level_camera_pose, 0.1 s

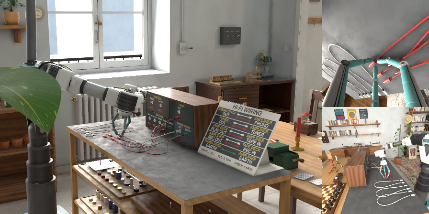R -245 687 2530, -22 93 28, -65 7 -75, 18, tips 0 -17 200, 10 7 197, -15 8 199. Base. Camera 700, 0 20 98, 100 0 0
R439672883478593528435507425018t500500500i500500500m500500500 B500500500

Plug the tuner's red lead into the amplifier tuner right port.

R439673883477593528434507425022i505501503
